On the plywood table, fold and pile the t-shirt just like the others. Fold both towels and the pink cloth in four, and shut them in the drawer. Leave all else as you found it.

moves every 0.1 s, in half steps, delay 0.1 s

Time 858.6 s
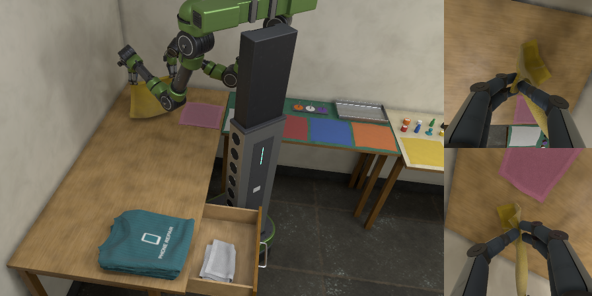C541 R436767712495599509549510413000t500494642i512510646m488512646e526738665 L387767685495599509510491599000t500506642i512493645m488495644e451744612

R522500516500506500500 L515498522498506500500 B500500509
R526500519500506500500 L518498527498506500500 B500500511
R531498524502506500500 L521498533500508500500 B500500513
R534500528502508500500 L524500538500508502500 B500500515
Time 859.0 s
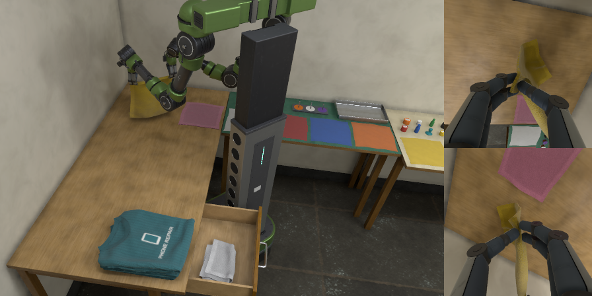C541 R436767712495599509549510413000t500494642i512510646m488512646e526739666 L387767685495599509510492599000t500506642i512493645m488495644e451743611

R537498531500510500500 L527500543500510502500 B500500516
R541498532500510500500 L528498549500510502500 B500500518
R544498536500510500500 L531498553500510500500 B500500519
R547500539500510500500 L534498556500512500500 B500500521
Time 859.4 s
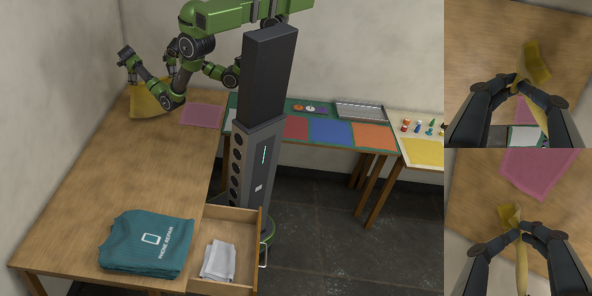C541 R435767712495599509549510413000t500494642i512510646m488512646e525741666 L387766685495599509510491599000t500506642i512493645m488495644e451743610

R549500541500512500500 L537500560500512500500 B500500522
R552500545500514500500 L537498562500514500500 B500500523
R554500544502514500500 L540498565500514502500 B500500523
R556500546502514500500 L540498565500514502500 B500500524
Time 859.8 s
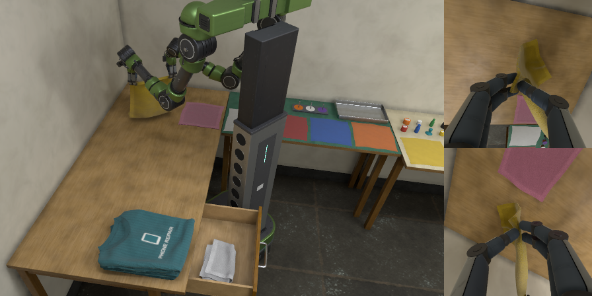C541 R435767712495599509549510413000t500494642i512510646m488512646e525742667 L387767685495599509510491599000t500506642i512493645m488495644e450741608

R556498546500514500500 L542498567500514502500 B500500525
R557498548500514500500 L543498569500514500500 B500500525
R557498548500514500500 L543500569500514500500 B500500525
R557500548500514500500 L541500569498514500500 B500500524
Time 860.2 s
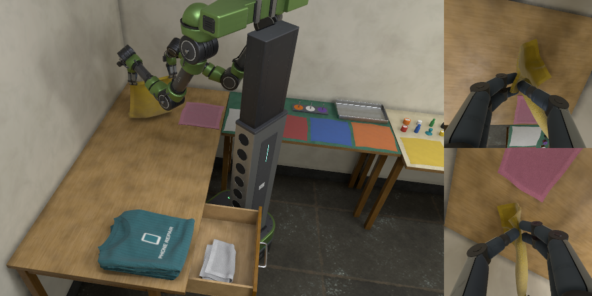C541 R435767712495599509549510413000t500494642i512510646m488512646e524744667 L387767685495599509510491599000t500506642i512493645m488495644e450739607

R556500546500512500500 L540500567500514500500 B500500524
R554500544500512500500 L540498565500514500500 B500500524
R552498545502512500500 L539498563500512502500 B500500523
R551498541502512500500 L537498562500512502500 B500500522
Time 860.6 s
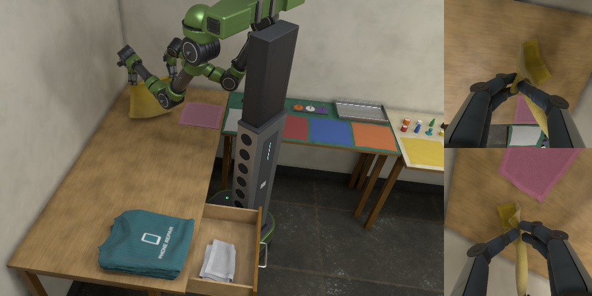C541 R436767712495599509549510413000t500494642i512510646m488512646e524746668 L387766685495599509510491599000t500506642i512493645m488495644e450737606

R549498541502512500500 L536500558500512502500 B500500521
R546498538500512500500 L533500554500512500500 B500500519
R542500536500510500500 L531498551500512500500 B500500518
R539500533500510498500 L528498547500510500500 B500500516
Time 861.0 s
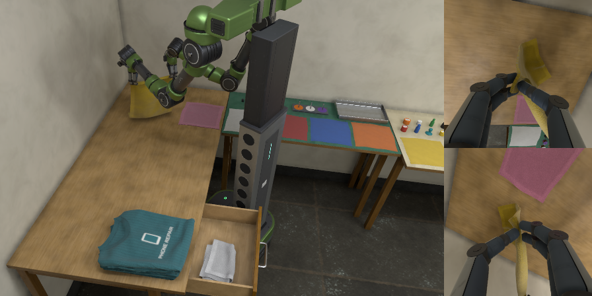C541 R436767712495599509548511413000t500494642i512510646m488512646e524747668 L388766686495599509511491599000t500506642i512493645m488495644e450735606

R535500530500508498500 L525500542500508500500 B500500515
R531498524500508500500 L522500536500508500500 B500500513
R529498521500506500500 L519498531 B500500511
R524498518500506500500 L515498525500506502500 B500500508
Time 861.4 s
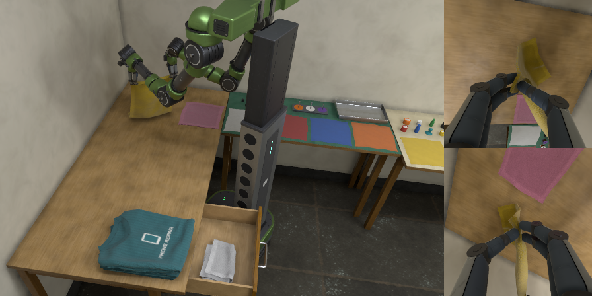C541 R437767713495599509548510413000t500494642i512510646m488512646e524747668 L388767686495599509511491599000t500506642i512493645m488495644e450734606

R519500514 L514500520 B500500506
R515500511502504500500 L511500514500504502500 B500500505
hold
R507498503
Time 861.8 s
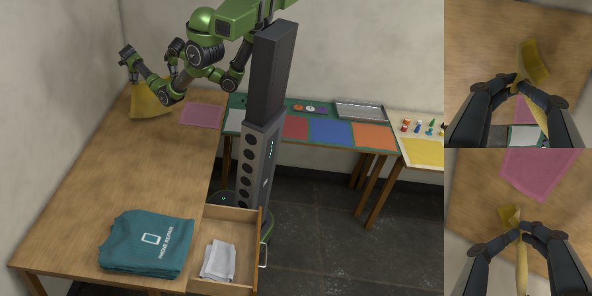C541 R437767713495599509548510413000t500494642i512510646m488512646e524748668 L388767687495599509511491599000t500506642i512493645m488495644e450733606

hold
hold
R502498500 L502498498500500500500
hold
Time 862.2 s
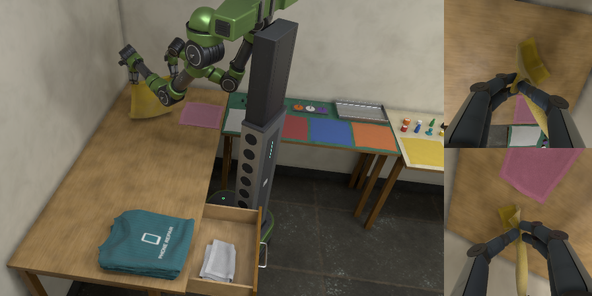C541 R437767714495599510547511413000t500494642i512510646m488512646e524748668 L389766687495599510511491599000t500506642i512493645m488495644e450733606

hold
R502506500e498506500 L502506498e496504503
R502520500e498520500 L502520498e496518503
R502538500e498538500 L502540498e498536502
R502554500e500550500 L500556498e498548502
R502564500e500556500 L500564498e498554500
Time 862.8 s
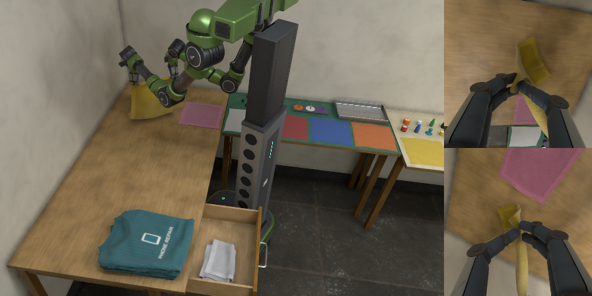C541 R437771714495599510547511413000t500494642i512510646m488512646e524752668 L389770687495599510511491599000t500506642i512493645m488495644e450738606

R502562500e500556500 L500564498e498554500
R502552500e498554500 L502554498e496552503
R502532500e495544503 L502534498e496542503
hold
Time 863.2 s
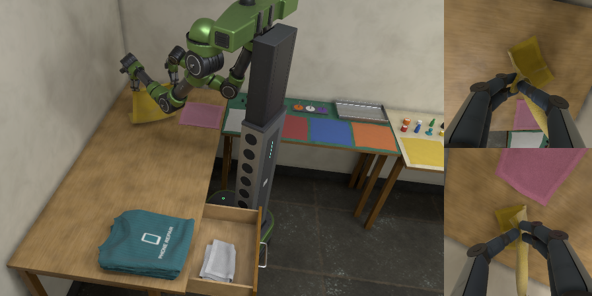C541 R437781714496599510547511413000t500494642i512510646m488512646e524761668 L389780687495599510511491599000t500506642i512493645m488495644e451747606

hold
hold
hold
hold
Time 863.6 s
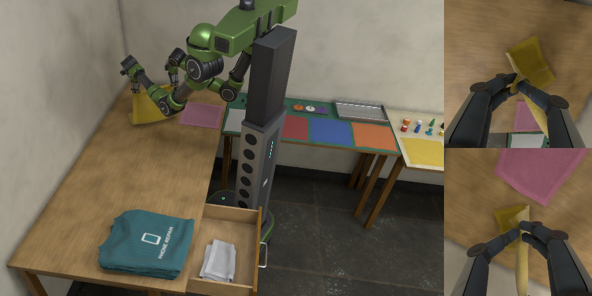C541 R437782714495599510547511413000t500494642i512510646m488512646e524763668 L389781687495599510511491599000t500506642i512493645m488495644e450748606

R502500500
hold
hold
R502500489 L500500488500498500500
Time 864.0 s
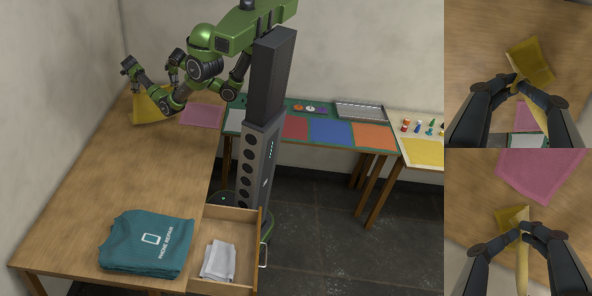C541 R437782714495599510547511413000t500494642i512510646m488512646e524763668 L389781687495599510511491599000t500506642i512493645m488495644e450748606

R500500482 L498500478500496500500
R500498471 L498500468500494500500
R500498467 L497500464502492500500
R499498464502500502500 L498500460502492502500
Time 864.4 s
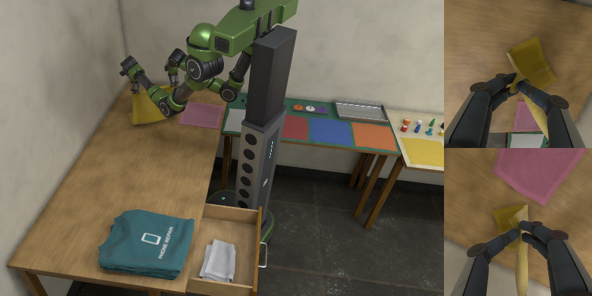C541 R437782711495599510547511412000t500494642i512510646m488512646e524763667 L389781684495599510509491599000t500506642i512493645m488495644e451750604

R499500464 L497500456502490502500
R500500459 L497502454500490500500
R501500457 L496500452500490500500
R501500455 L496502450502490500500i500514493
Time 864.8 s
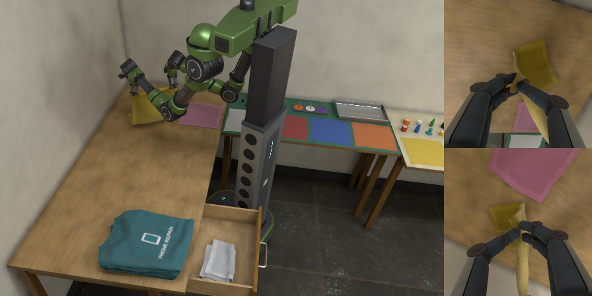C541 R437782705495599511547512413000t500494642i512510646m488512646e525763665 L388781678494599511503489599000t500506642i512493645m488495644e453753599

R501500453500500502500 L497502445502488500500
R500500451502500502500 L497502444502488500500
R502502451 L498502441502486500500
R504502448 L498502441500486500500
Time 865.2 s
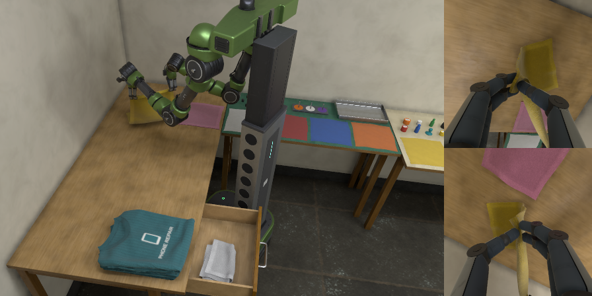C541 R436782698494599511547512413000t500494642i512510646m488512646e526764664 L388782671494599512498488599000t500506642i512493645m488495644e456755595

R504502448 L498502439500486500500
R503502446502500502500 L498502439500484500500
R505502446 L499504437502484500500
R507502444502498502500 L501504434502482500500
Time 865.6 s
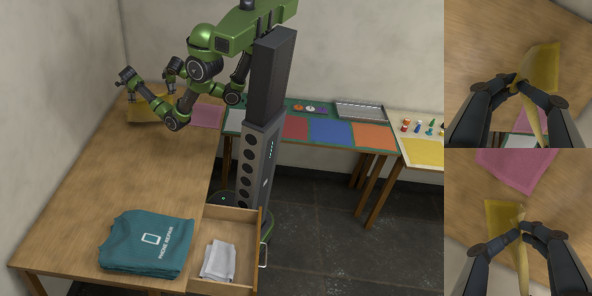C541 R436782689493599512547514413000t500494642i512510646m488512646e527764661 L388782661494599512489487599000t500506642i512493645m488495644e460759588

R509502443502496500500 L505506432502482502500
R511504443502494500500 L508504431502482502500
R513506442502494500500 L511506433502482502500
R515508442500494502500 L515506432502480500500
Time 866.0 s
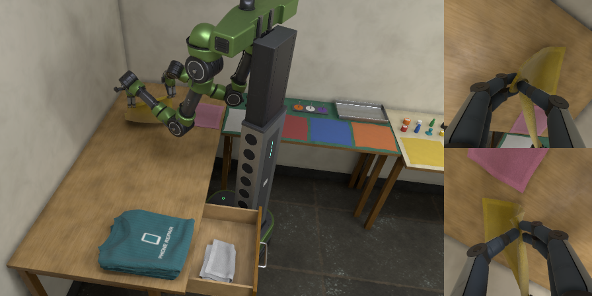C541 R436783680493599513549515414000t500494642i512510646m488512646e529764659 L389783650493599514479485597000t500506641i512493645m488495644e466762582

R517508442 L515508432500480500500
R519508441502494502500 L517508431500480500500
R519510443 L519510433500480500500
R519510443502494500500 L521510434502480500500
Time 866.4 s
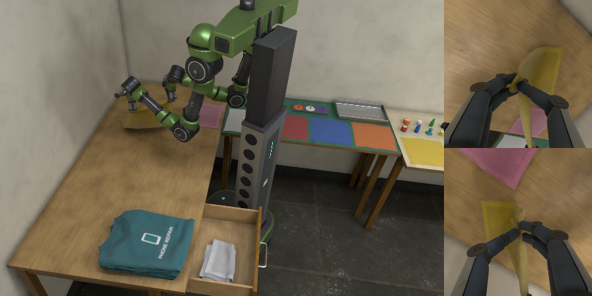C541 R438784670491599514551516416000t500494642i512510646m488512646e532765657 L391784640492599514469484594000t500506641i512493645m488495644e473765576

R521510445 L522510436502482500500
R522510447500494500500 L522510436500482500500
R522512449 L522510438500484500500
R523512451500494502500 L523512440500486500500
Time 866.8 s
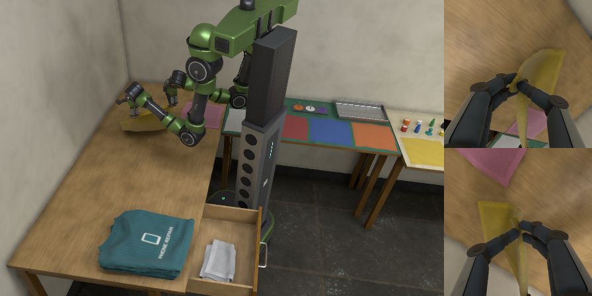C541 R441785661491599514554517417000t500494642i512510646m488512646e534765656 L395786630491598515459483590000t500506641i512493645m488495644e481766571

R523512451 L523514442500488500500
R525514452500494500500 L523514444500488500500
R525514454 L524514446498488500500
R528516456500496498500 L524516448498488500500
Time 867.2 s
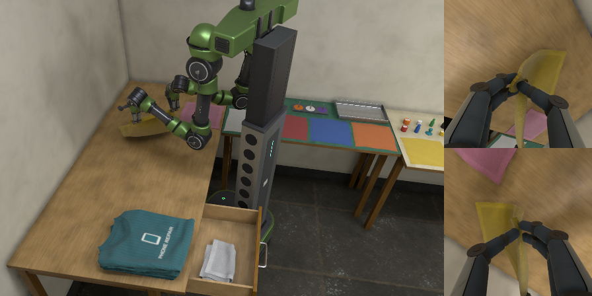C541 R443787654490598514555517419000t500494642i512510646m488512646e536766655 L398787622491598515454482587000t500506641i512493645m488495644e486767568

R528516456500496500500 L526516448498488500500
R528516458500496500500 L527516450500490500500
R527518462500496500500 L525516452500490500500
R527518464500496500500 L526516456500490500500
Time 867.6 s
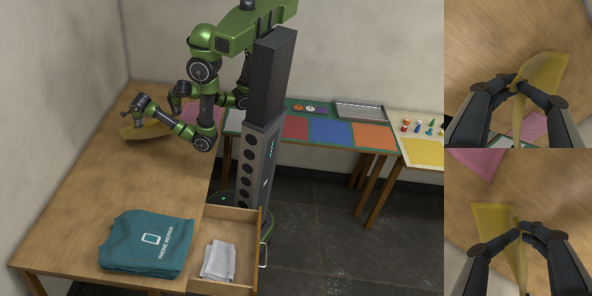C541 R447790646490598514558517420000t500494642i512510646m488512646e539766655 L403790613490598515448482583000t500506641i512493645m488495644e496767565

R528518466500496500500 L526516458498490500500
R528516468 L525516460498492500500
R526516468500496500500 L523516463498492500500
R525516472 L521514465500492500500
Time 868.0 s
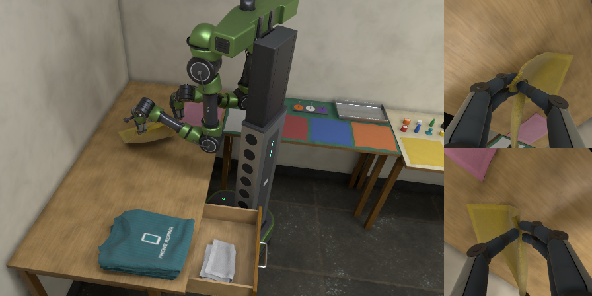C541 R451793640489598514559517421000t500494642i512510646m488512646e542766655 L407793607490598514443483581000t500506641i512493645m488495644e503766563

R525516474500496498500 L522514467500492500500
R524514477 L521514471
R522512479 L517512474498494500500
R518508486502498500500 L513508481
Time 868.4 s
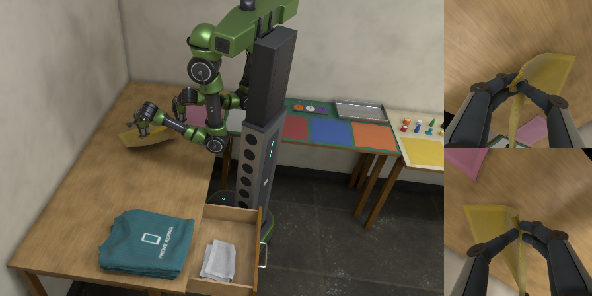C541 R454795636489599513561517422000t500494642i512510646m488512646e543767655 L410795602490598514440482578000t500505641i512493645m488495644e509765563

hold
hold
hold
hold
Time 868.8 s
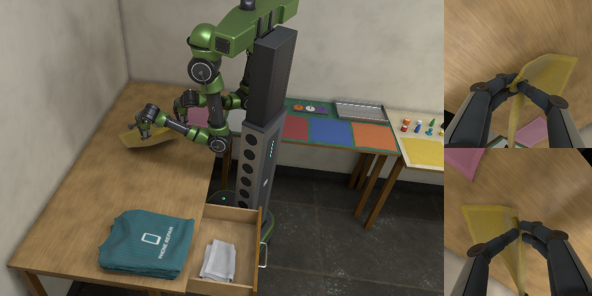C541 R455796634489598514561518423000t500494642i512510646m488512646e544767655 L412796600490599514439483577000t500505641i512493645m488495644e510765563

hold
R503502504 L498500498
R499504506 L493502504
R492504512498500498500 L487502509
R487506517 L480504514498502500500
R484508520497502496500 L477506519496502499500
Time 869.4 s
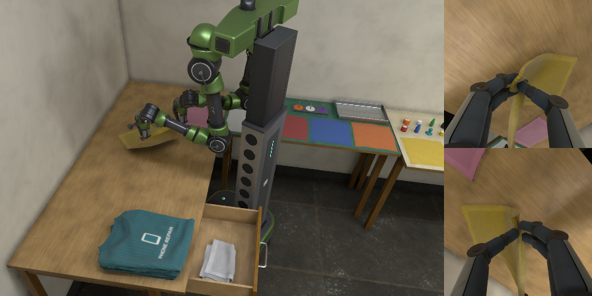C541 R454796636490599513561517423000t500494642i512510646m488512646e543767655 L410796602490599514439483577000t500506641i512493645m488495644e509765563

R482508522497502496500 L474508522
R480510524497502496500 L472508524496502499500
R478510525497502496500 L470508524496502499500
R477510527498502498500 L471508526496502499500
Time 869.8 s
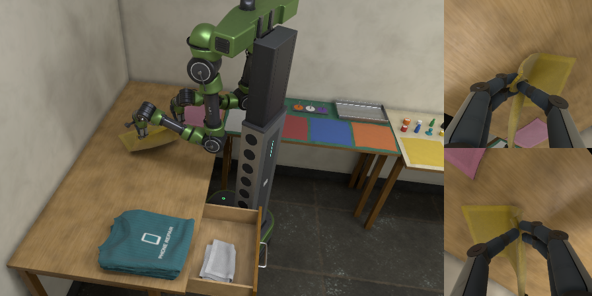C541 R450798639492599511560514422000t500494642i512510646m488512646e541766655 L406798605491599512440485578000t500506641i512493645m488495644e503766563

R475510529496502499500 L469508529496502499500
R476512531495502497500 L469510531496502499500
R474514534495502497500 L468510533495502497500
R472514534495502497500 L466510535495502497500
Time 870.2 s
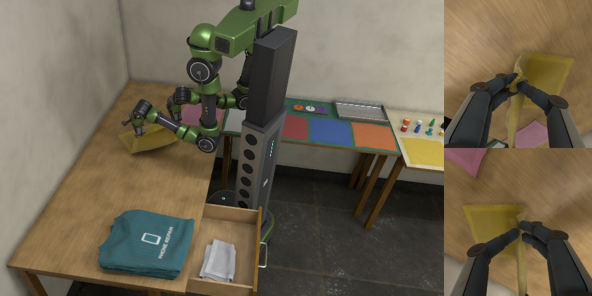C541 R445800643493599509560511421000t500494642i512510646m488512646e538766655 L401799610493599510440488579000t500506642i512493645m488495644e496767565

R473514536495502497500 L464512536495502497500
R471512537495502497500 L465512538496502499500
R473514536495502497500 L465512538496502499500
R471514539495502497500 L465512540493502497500
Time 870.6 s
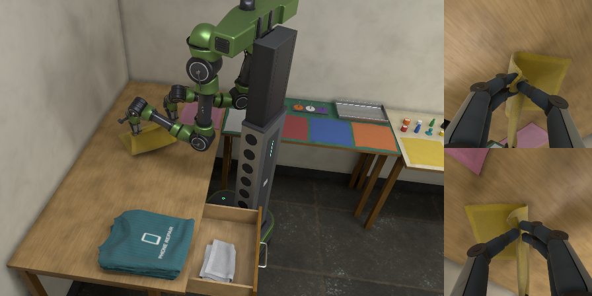C541 R440802649495600506559508420000t500494642i512510646m488512646e535766655 L396801616495600508441491580000t500506642i512493645m488495644e488767568

R471514540495500495500 L463512540493502497500
R472514542495500495500 L464514542493502497500
R472514544495500495500 L464514542493502495500
R472514544493500495500 L466514544493502495500
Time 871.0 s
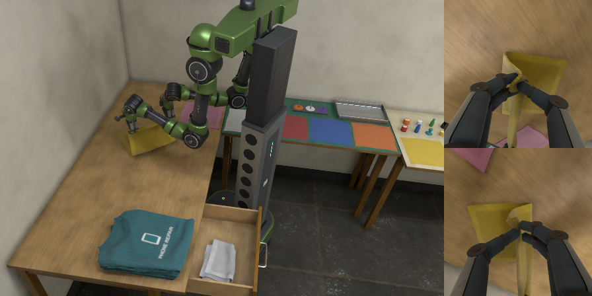C541 R435804655498600503559504419000t500494642i512510646m488512646e530765655 L390804623497600504441495581000t500506642i512493645m488495644e480766572

R473516546493500495500 L466514546491500496500
R473514546493500495500 L466514546491500496500
R475514546493500495500 L466514546491500496500
R475516546493500495500 L466514546
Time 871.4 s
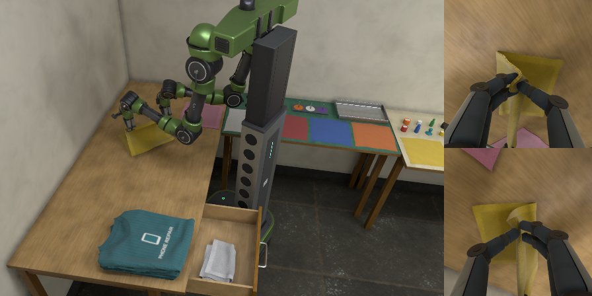C541 R430806662501600499559499419000t500494641i512510646m488512646e525763657 L385806630501600500441500581000t500506642i512493645m488495644e471764577

R476516544495500495500 L468516543493500497500
R476518542495500495500 L468518543493500497500
R478518541495500495500 L470518541491502496500
R479520539495500495500 L471518539493502495500
